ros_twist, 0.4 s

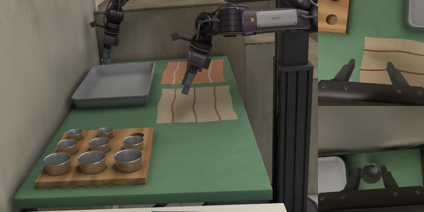R 653 -342 60, 32 0 -95, 0 -100 0, 46. L 279 263 113, 39 0 -92, 0 -100 0, 75. Base. Camera 247 1575 556, 9 -93 -36, -99 -6 -8

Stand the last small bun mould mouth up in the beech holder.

right_twist: {linear: {x: -0.023, y: 0.078, z: 0.119}, angular: {x: 0.00, y: 0.00, z: 0.04}}
right_gripper: {position: 0.043}
left_twist: {linear: {x: -0.001, y: -0.001, z: 0.000}, angular: {x: 0.00, y: 0.00, z: 0.00}}
left_gripper: {position: 0.075}
cmd_vel: {linear: {x: 0.000, y: 0.000}, angular: {z: 0.000}}
